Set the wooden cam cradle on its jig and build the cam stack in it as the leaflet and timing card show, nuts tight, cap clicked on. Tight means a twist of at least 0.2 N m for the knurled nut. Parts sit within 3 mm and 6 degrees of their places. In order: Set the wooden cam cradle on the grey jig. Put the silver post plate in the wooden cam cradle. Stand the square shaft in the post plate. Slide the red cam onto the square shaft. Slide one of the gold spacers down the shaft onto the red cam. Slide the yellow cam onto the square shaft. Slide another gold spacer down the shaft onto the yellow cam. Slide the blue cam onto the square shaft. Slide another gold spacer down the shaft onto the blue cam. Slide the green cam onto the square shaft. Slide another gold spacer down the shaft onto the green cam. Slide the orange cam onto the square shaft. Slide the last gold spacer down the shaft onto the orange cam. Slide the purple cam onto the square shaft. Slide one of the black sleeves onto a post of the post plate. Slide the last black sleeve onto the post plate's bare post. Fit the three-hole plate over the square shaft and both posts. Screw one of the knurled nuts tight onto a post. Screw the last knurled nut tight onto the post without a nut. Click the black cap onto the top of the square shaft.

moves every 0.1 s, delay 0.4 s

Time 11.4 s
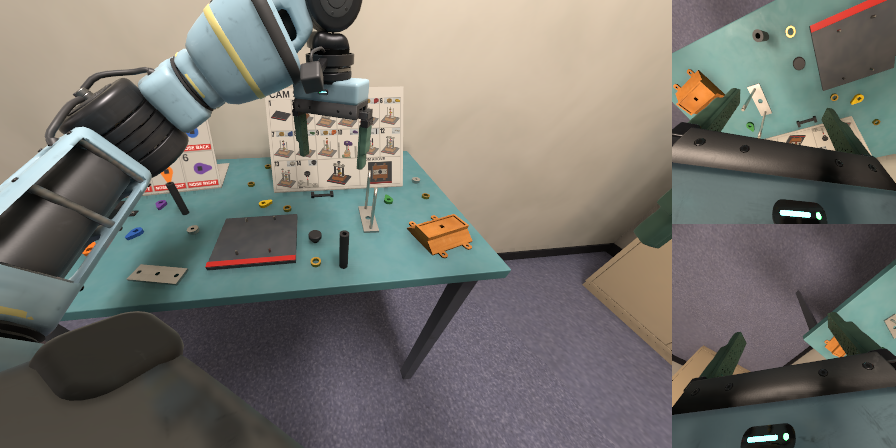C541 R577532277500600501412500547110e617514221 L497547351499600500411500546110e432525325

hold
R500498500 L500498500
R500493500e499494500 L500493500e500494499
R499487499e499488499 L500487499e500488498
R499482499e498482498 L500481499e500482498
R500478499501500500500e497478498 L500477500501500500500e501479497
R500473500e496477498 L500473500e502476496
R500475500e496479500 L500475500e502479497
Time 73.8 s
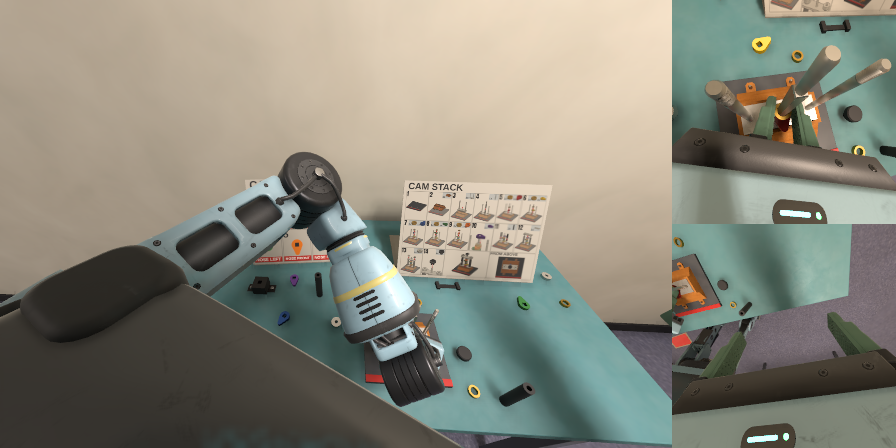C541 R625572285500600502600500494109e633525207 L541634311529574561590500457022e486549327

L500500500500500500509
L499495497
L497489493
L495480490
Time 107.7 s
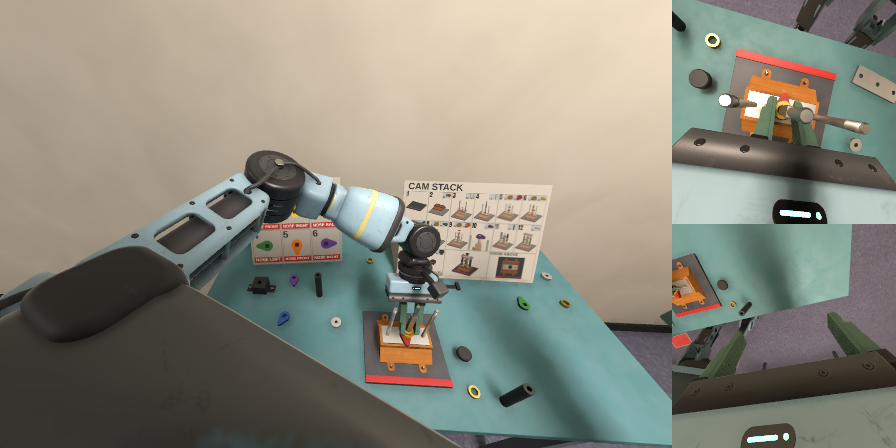C541 R624572284500600502600500494109e633525207 L540631307497586449400500505021e471551334

L500495503
L500490506
L498482510500502500500
L494475515500504500506
L483472519500505499500
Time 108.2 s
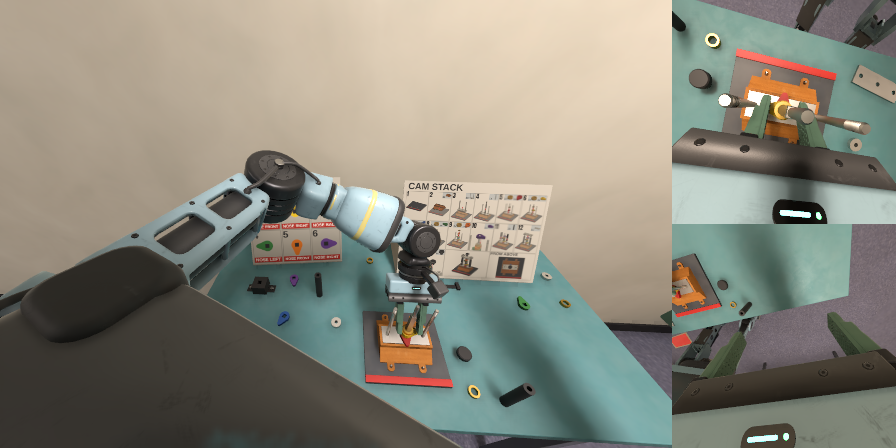C541 R624572284500600502600500494109e633525207 L540630308497586449400500505035e471550334

L469475520500507500503e474482507
L455485518500508500500e465484508
L447497514500508500504e458491508
L443508510500508501500e455498506
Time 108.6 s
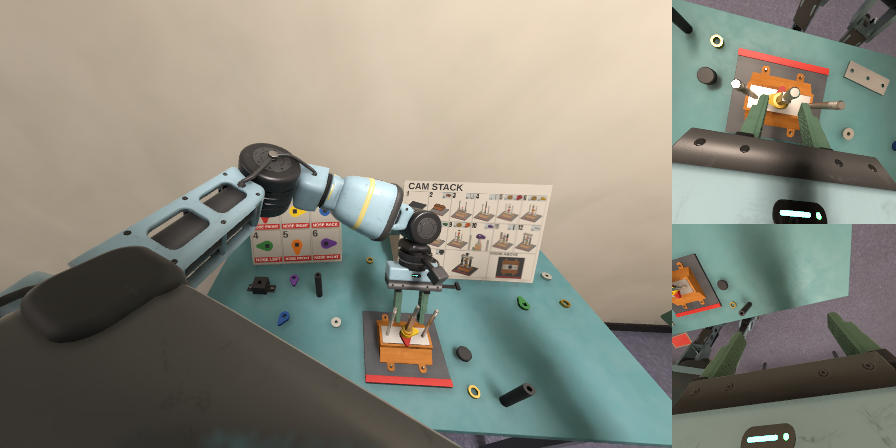C541 R624572284500600502600500494109e633525207 L538621313496586450400500508041e466545336

L443513507500509501504e457502504
L444518505500509500500e459504501
L446522503500508500504e461506499
L446524503500508500500e463507497
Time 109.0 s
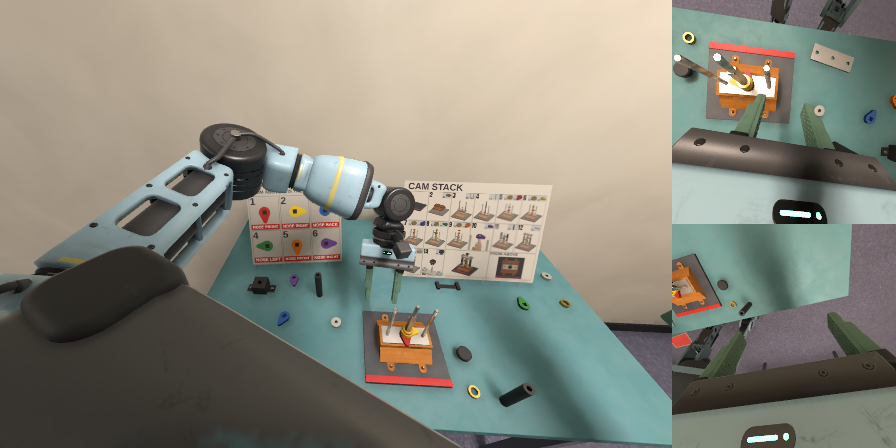C541 R624572284500600502600500494109e633525207 L517617320490586451402500520048e449541339

L447526502500509501504
L449527502500509501500
L452528501500508500500
L459526502501507500500
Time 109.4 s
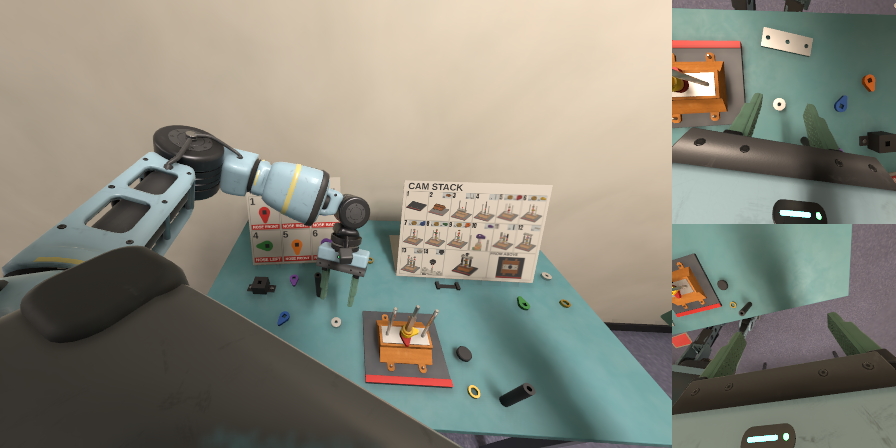C541 R625572285500600503600500494109e633525207 L493625322484586452405501532056e431543339

L468522502501505501503e479514494
L479516502500503501500
L488511501500502500500
L495504501
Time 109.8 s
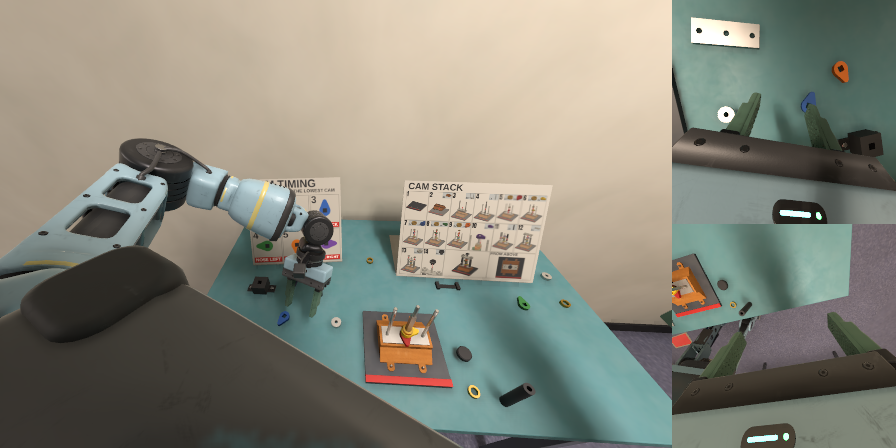C541 R625572284500600502600500494109e633525207 L470637323478586455410501544060e417548336

L498501500500501500500
L500500500
hold
L501501501500500500481
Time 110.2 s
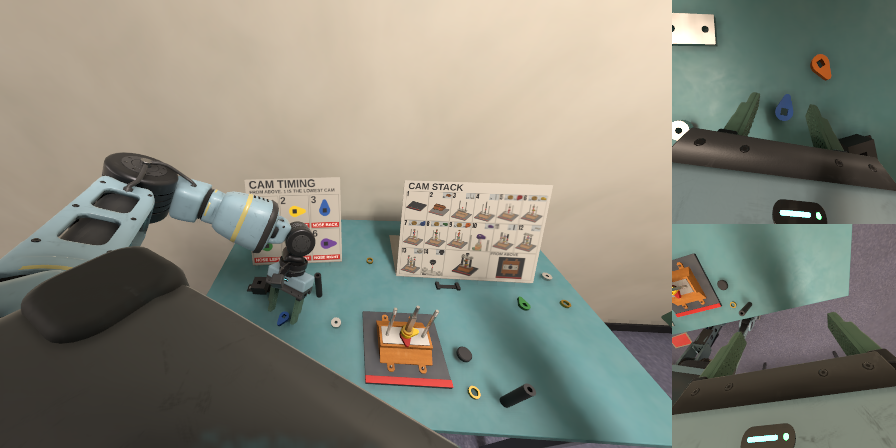C541 R624572284500600503600500494109e633525206 L462643323476587456412500548063e413552334

L501506501
L500511502500499500484
L500511502
L500509501
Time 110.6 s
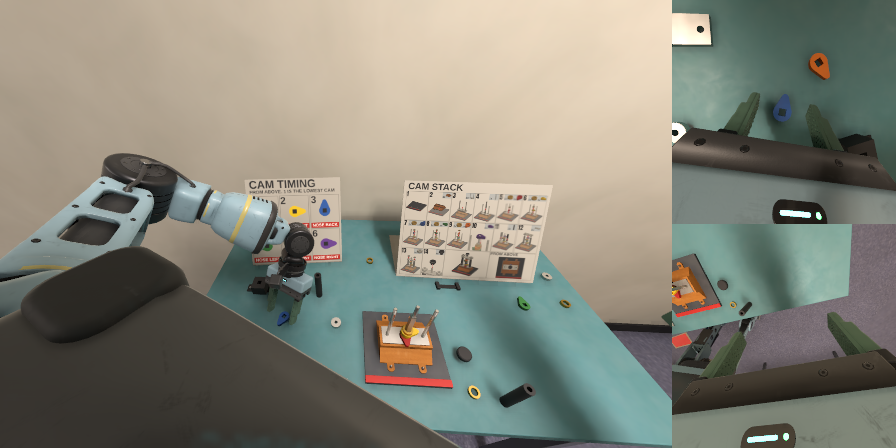C541 R624572284500600502600500494109e633525206 L462643323475586456413500549062e413552334

hold
L500501500
L501500500500500500483
hold
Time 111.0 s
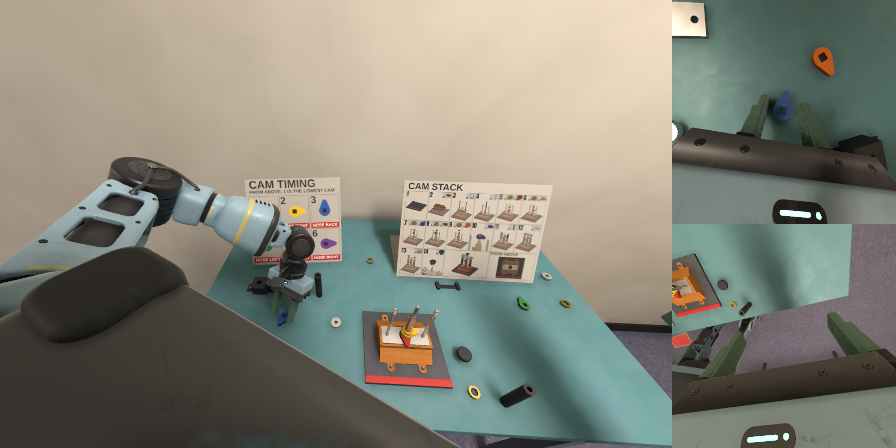C541 R624572284500600502600500494109e633525206 L462647324476586456412500548040e415554335

L500500500
L500500500500500500495
hold
hold
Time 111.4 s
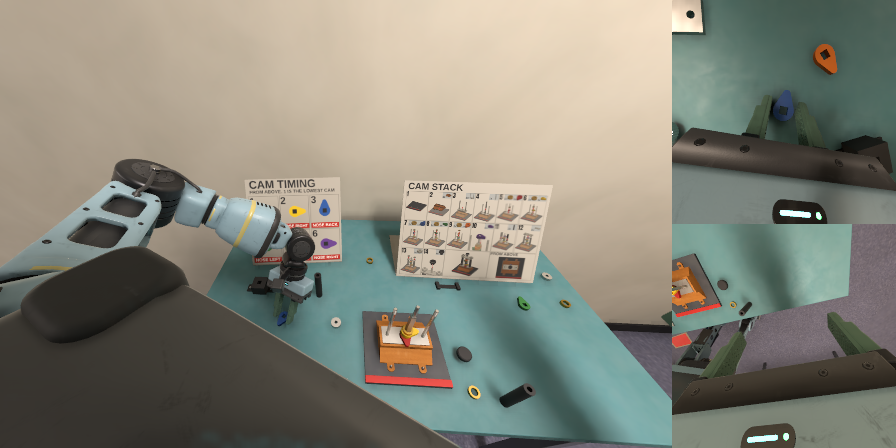C541 R624572284500600502600500494109e633525206 L462648324476586456412500548026e415554335

L500495500500501500500
L501489500501502500500
L503483499501506500500
L507480497500512501500
L513477495500519501500
L518475494500525500500e527485507
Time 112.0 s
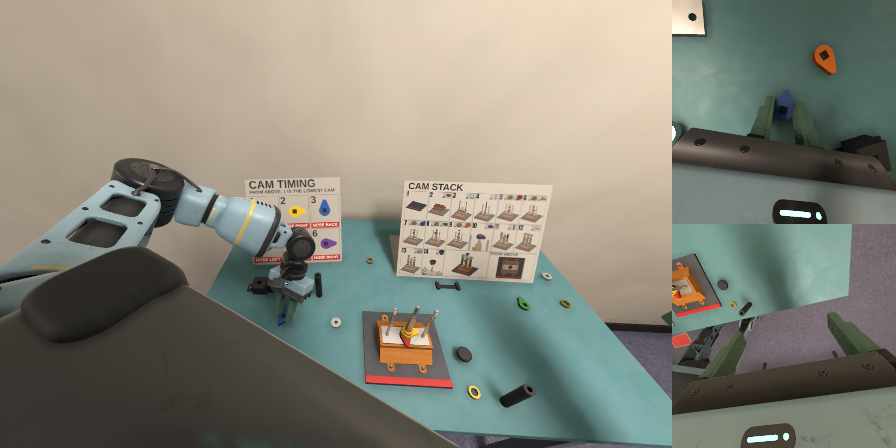C541 R624572284500600502600500494109e633525206 L462646324475587457413500550026e414553335

L523472493500530500500e534482508
L526471492500533501500e539483507
L528472491500534501500e542485505
L531472491500535500500e543483502
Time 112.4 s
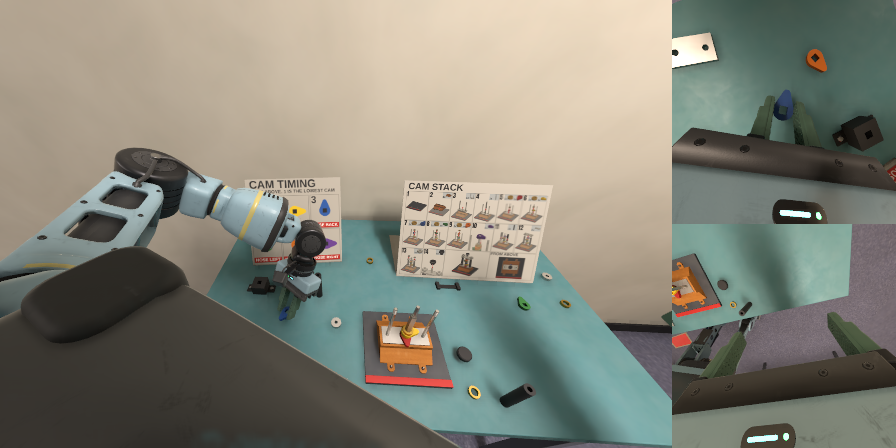C541 R624572284500600502600500494109e633525207 L468636322464587466430500571026e421548337

L532475491500535500500e545484499
L533476491500534501500e545484496
L535477491500534501500e544485494
L537479490500535500500e542486491
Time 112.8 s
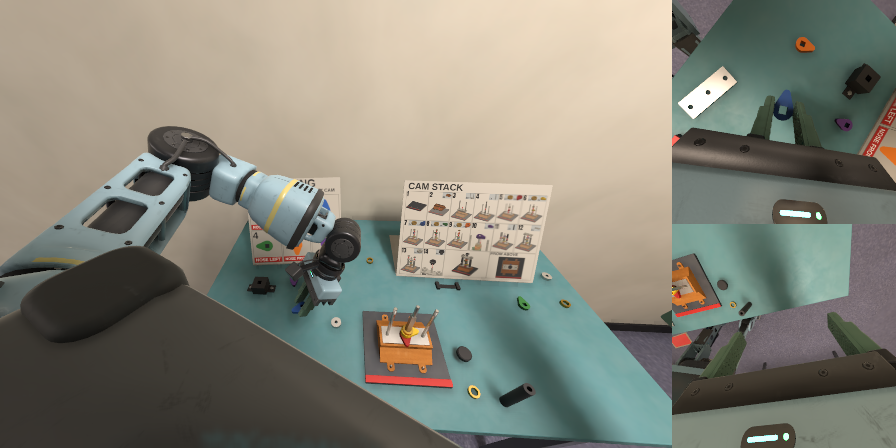C541 R624572284500600502600500494109e633525207 L480623319452587488475499597026e439540339

L538481489500535500500e540487489
L539481490500534500500e537486487
L540484489500534500500e535488486
L541485489500534500500e532489485
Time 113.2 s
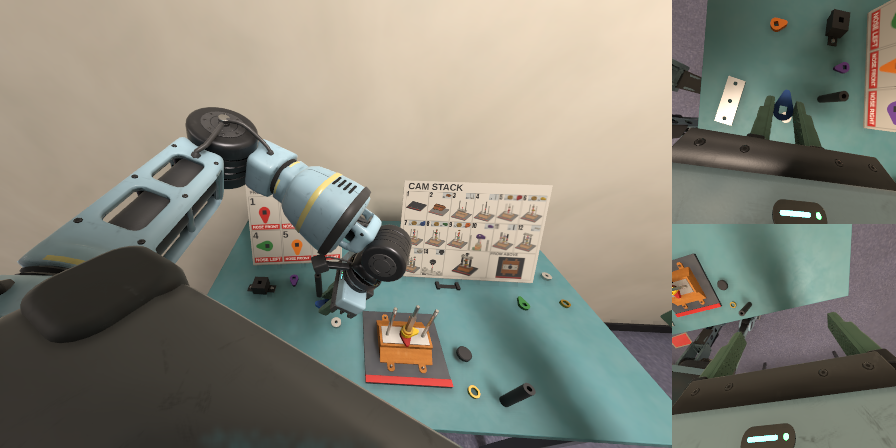C541 R624572284500600502600500494109e633525207 L496613314452586514528500596026e459534336

L542486488500534500500e529490485
L543488487500534500500e526491485
L544491486500534500500e523493485
L543493486500533499500e519494486
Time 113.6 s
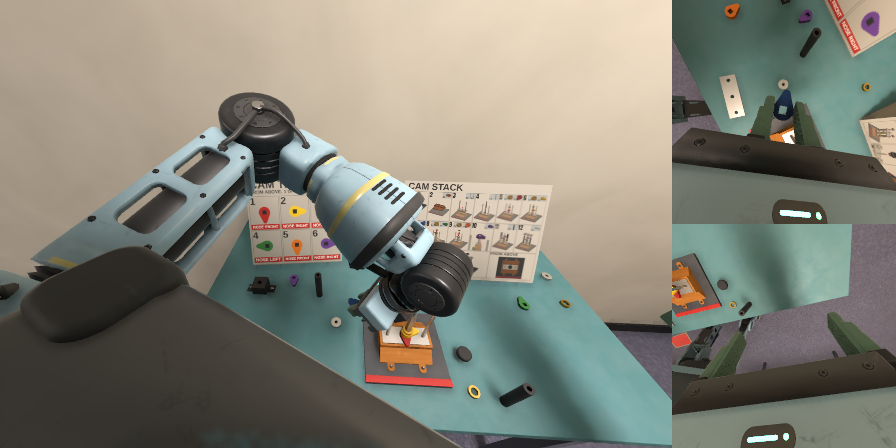C541 R624572284500600502600500494109e633525207 L514606310465586537572500569026e474528330

L537497488500529499500
L530500490500523500500
L521500493500516500500
L512500496500510499500
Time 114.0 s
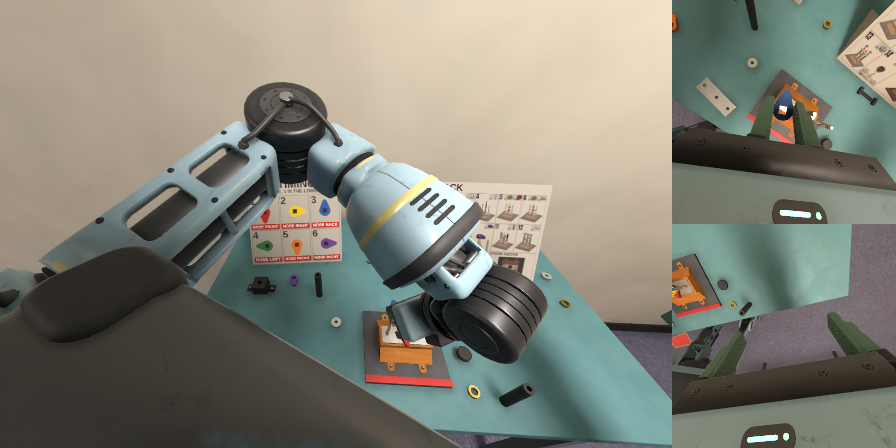C541 R625572285500600503600500494109e633525207 L533601304488586549597500524026e485525323

L505500498
L501501500500501500500
L500501500
hold
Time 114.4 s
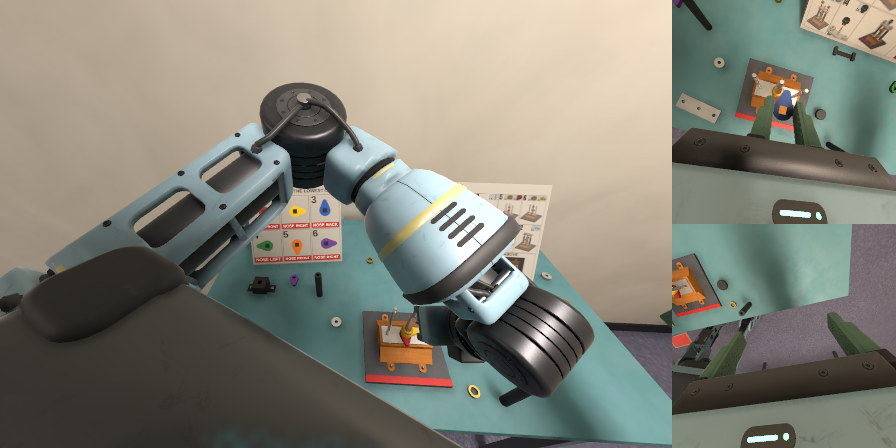C541 R625572285500600502600500494109e633525207 L543601300502586551600500498026e489525321

L500500501
L498500506
L496501512
L494501519499501500500
L493501523
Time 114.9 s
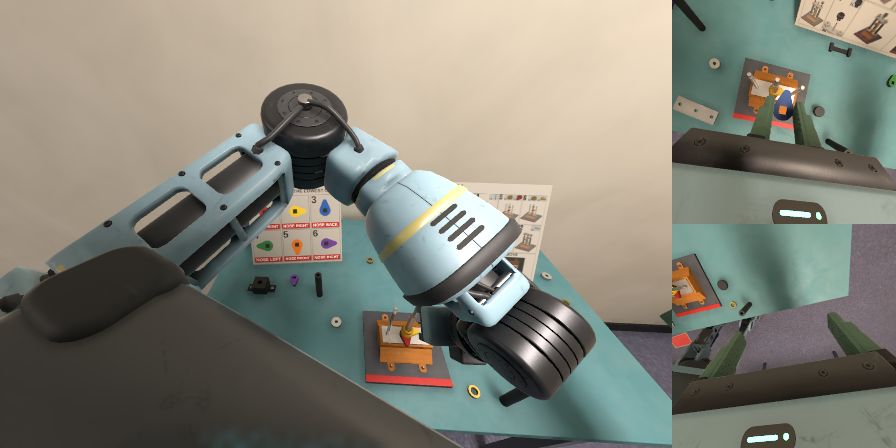C541 R625572285500600502600500494109e633525207 L543601300502586551600500497026e489525321

L494503519
L496506510500500501500
L499510503
L501514501
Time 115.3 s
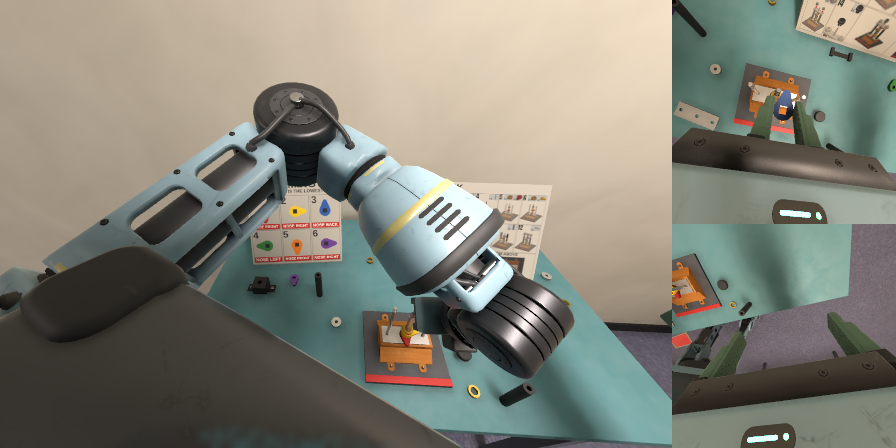C541 R625572285500600502600500494109e633525207 L541602307502587550600500496026e483525325

L501517500
L499519500
L500516500
L500512500
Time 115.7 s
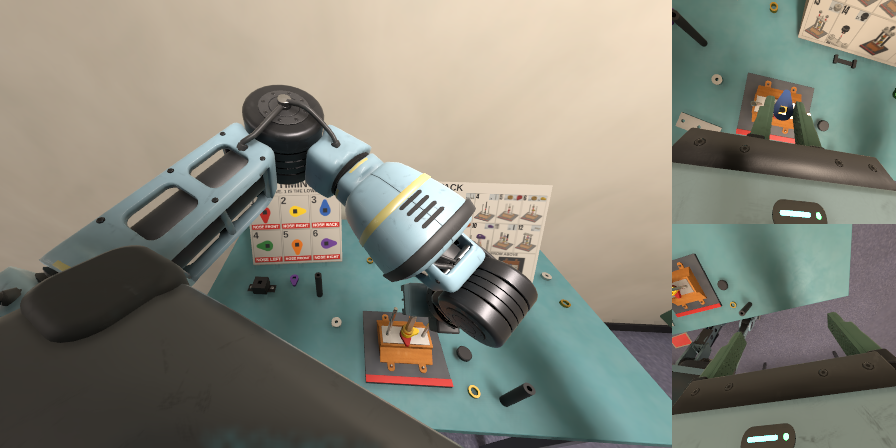C541 R625572285500600502600500494109e633525207 L540605311502587550600501496026e482528326

L500508500
L500506500
hold
hold
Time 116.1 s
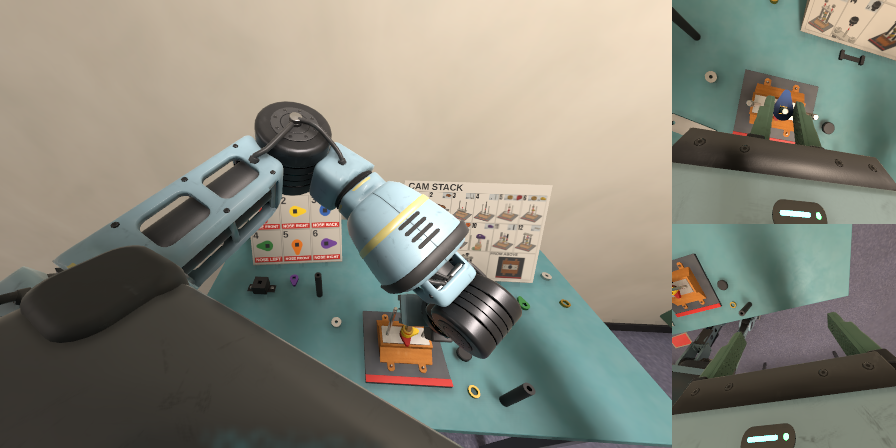C541 R625572285500600502600500494109e633525207 L540613311502587550600501496026e484532326

hold
L500503500e502498499
L500508500
L500515500
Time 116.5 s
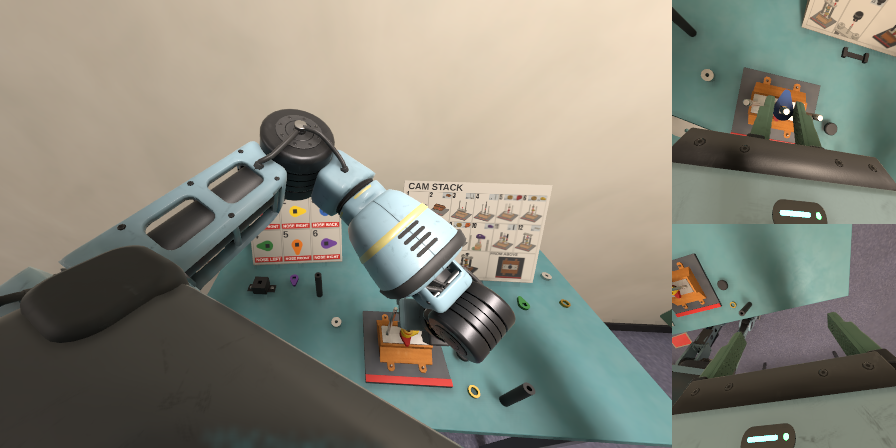C541 R625572285500600502600500494109e633525207 L540615311502587550600501496026e484533326

L501521500
L500524500
L500522500
L500516500
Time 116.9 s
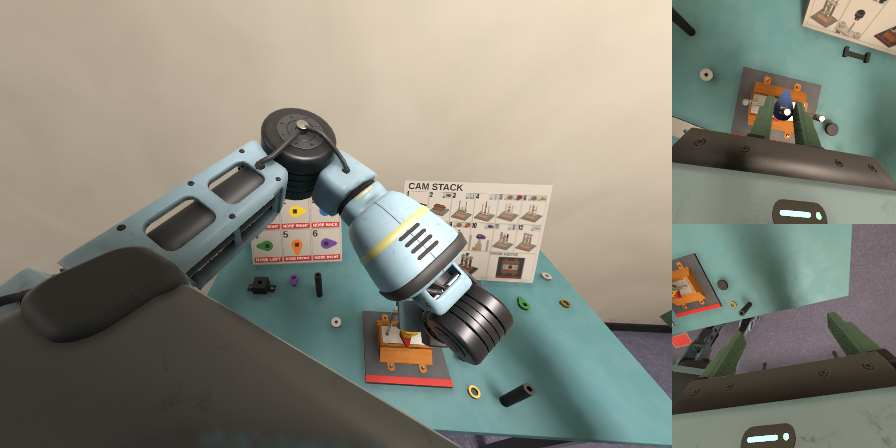C541 R624572284500600502600500494109e633525207 L540617311502587550600501496026e485535326

L500511500
L500505500
hold
hold
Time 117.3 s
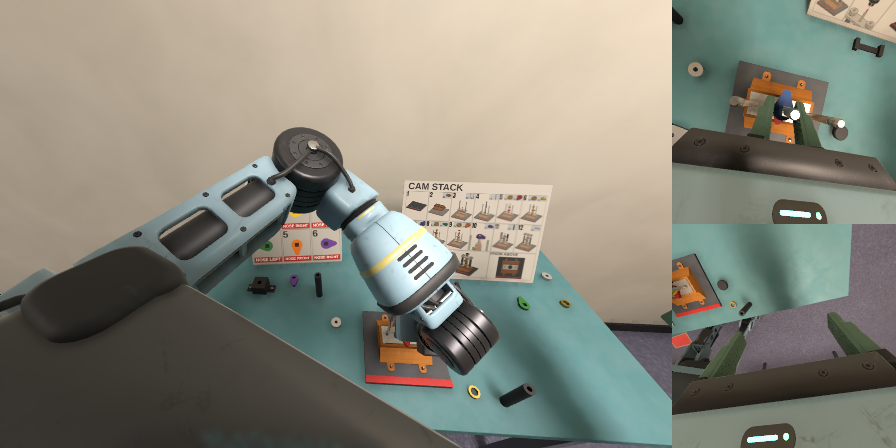C541 R624572284500600502600500494109e633525207 L540627311501587550600501496026e487541325

R504500505501501500500 L500501500500500500515
R508500511503501500495 L500500500500500500513
R514504519505502500500 L500496498
R520509527507504499493 L500488496
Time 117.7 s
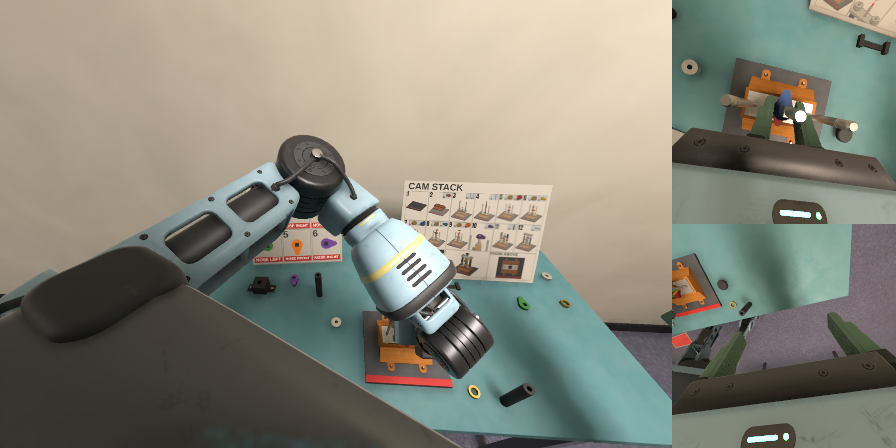C541 R624572284500600502600500494109e633525207 L540628311502587550600501495026e487542325

R525519535509506499500 L499478495499500500500
R528527540511506499494 L498468497499500500505
R529534539512506498500e499513517 L497459501499500500500
R528538538513507497493 L495450504498500500504
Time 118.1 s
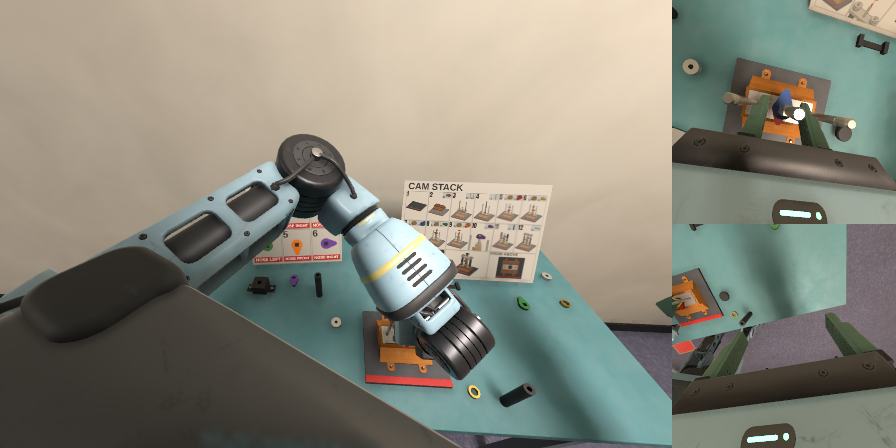C541 R630574292500600509600500491098e633526210 L540626310502587550600500495039e487540325

R526541535513507497500 L490446508497500501500e474464505
R524545533512507497496 L485446512497500501503
R523546531512507497500 L480446517498500500500
R522546530513507497500 L475449521498500500504
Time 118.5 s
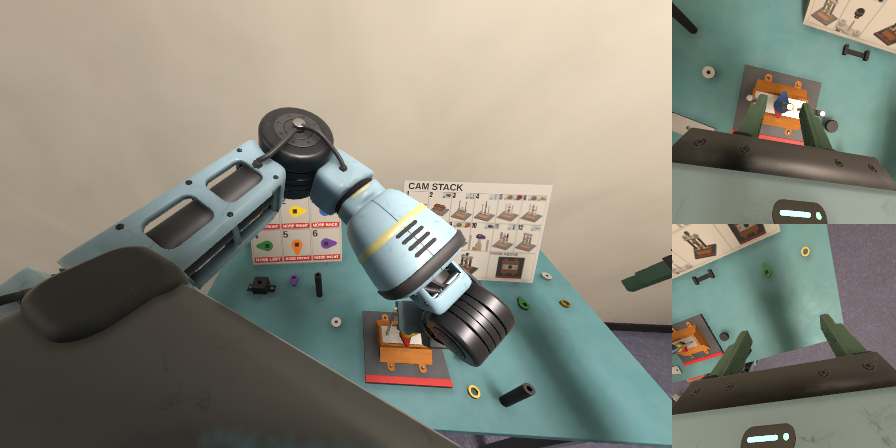C541 R643588310504596526598501481085e632533219 L539608310502588548600500495047e481529327

R520549527513507496500 L470455525497500501500
R520551525512507495500 L466460530497500501503
R518550524512507495500 L463468534e444491503
R516549522512506496500 L459474536498499500503e443496500
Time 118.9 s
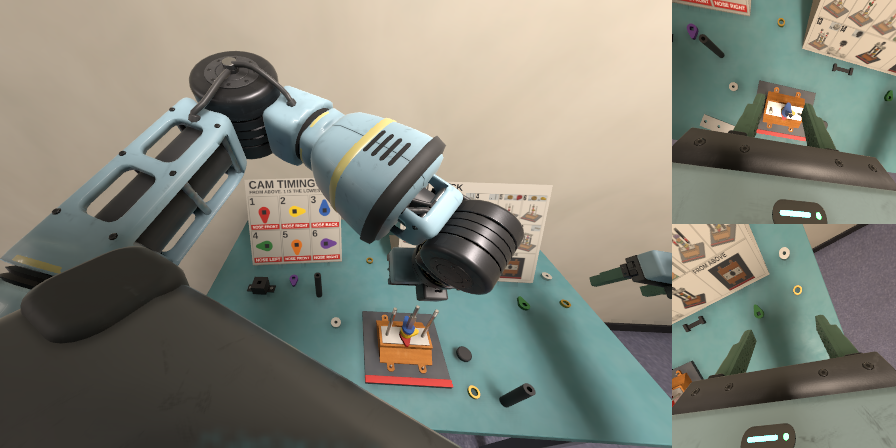C541 R653607323511590542596501472081e631544226 L530585317502589545600500495054e464516330

R514544517510505496500 L457480537497499500500e443503499
R511537512508505496500 L456486539498500501504e446509498
R507526508506504497500 L455492540498500501500e449513496
R504514505504502498500 L455495539498500500503e452515493
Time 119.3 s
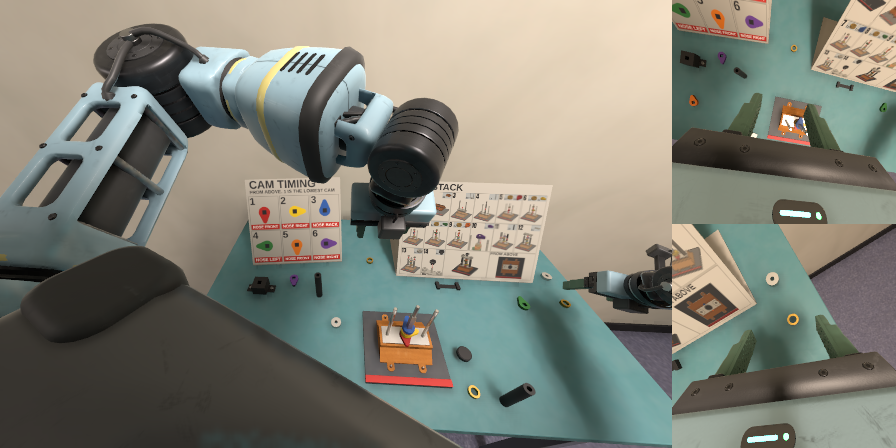C541 R661629334521581555593501463081e627559235 L514570332502591541600500495060e439512331

R502506502 L455499539498500500500e456517491
L457504539498500500500e463518491
L462507535498499501500e470516492
L469509528498499501503e478514494
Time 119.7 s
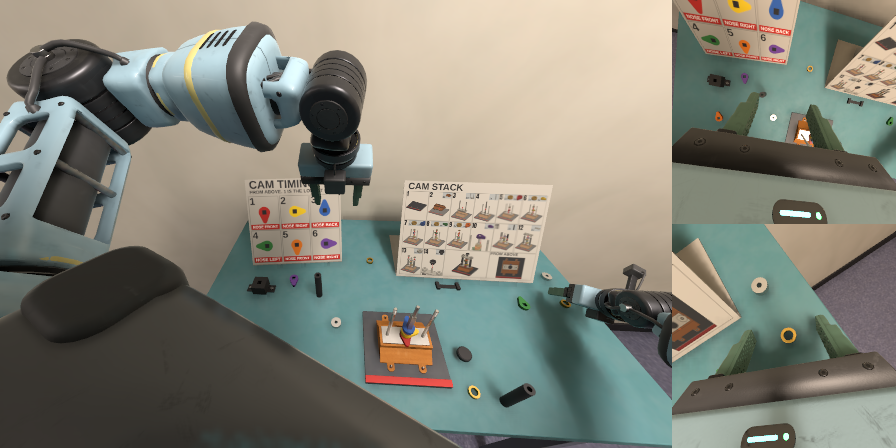C541 R665641338527575561591501458081e622568240 L494565349502593537600500495067e416517329

L480506518e486509495
L488504510
L495502504
hold
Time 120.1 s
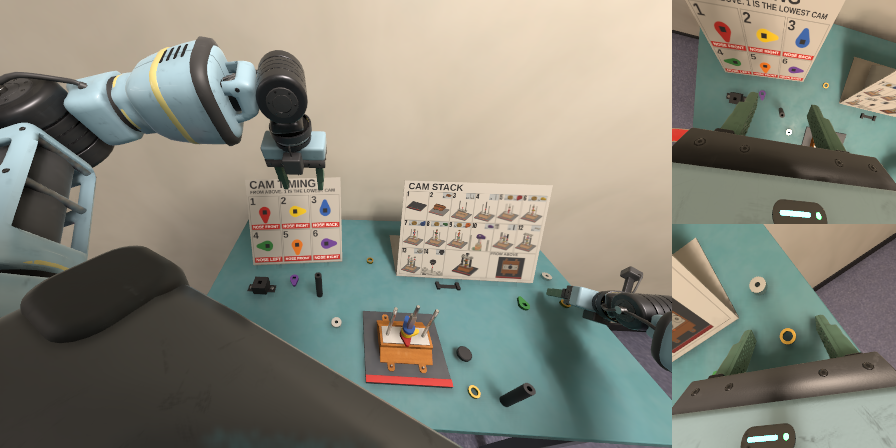C541 R665641338528574561591501458081e622568240 L477568364501594534600500496070e402525326

L500500501500500500500
hold
R500500500
R500501500500500500460
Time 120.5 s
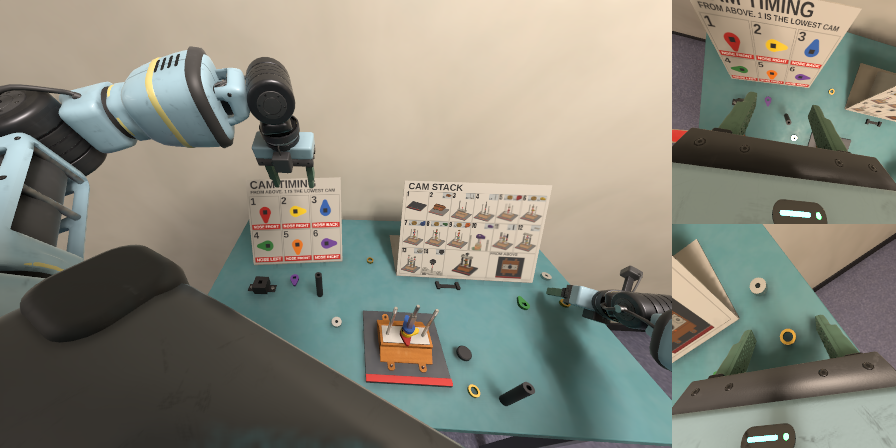C541 R665642339528574561591501458081e622569241 L474570367501594534600501496070e400526326

R500505500
R501509499500501500461
R500510499
R501508500
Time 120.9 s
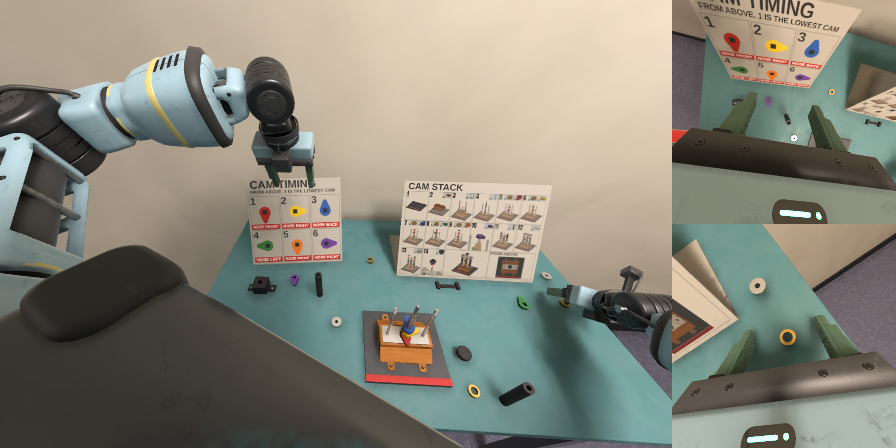C541 R665642339528574561591501458075e621569241 L474570367501594534600501496070e400526326

hold
hold
hold
R500500500500500499483
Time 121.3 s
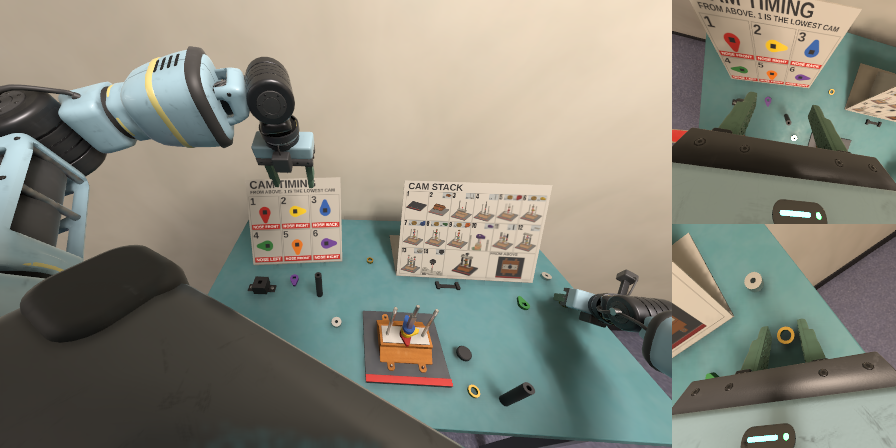C541 R665645338528574561590501457036e620572242 L474570367501594534600501496070e400526325

hold
hold
hold
R500500500500500500495
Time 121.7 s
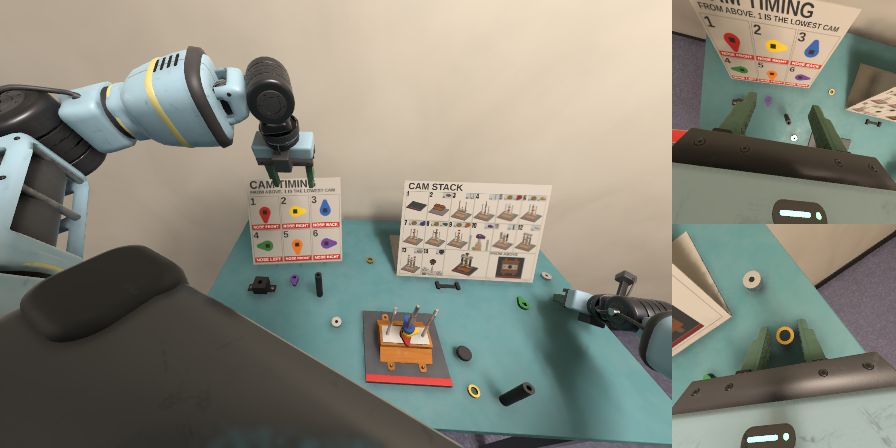C541 R665646338529574561590500457030e620572242 L474570367501594534600501496070e400526325

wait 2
R499495500
R497489499500499500500
R492481498
R484477497500498501500 L500500499
R472473496500497501500
